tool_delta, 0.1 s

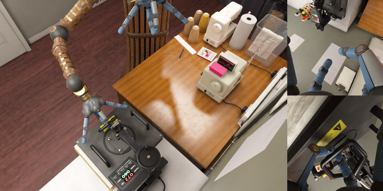R -196 1063 466, 53 67 -52, 47 -74 -47, 4, tips 0 -15 179, 143 0 160, 0 9 179, -146 0 158. L 46 643 731, 16 67 -73, -14 74 65, 32, tips 0 26 179, 146 0 157, 0 -26 179, -146 0 157. Camera 2146, 0 85 52, 100 0 0

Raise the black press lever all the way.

R500500500500500500496t500525485i495500504m500470476r508500506 L500500500500500500499t500501501i500500500m500500500r500500500
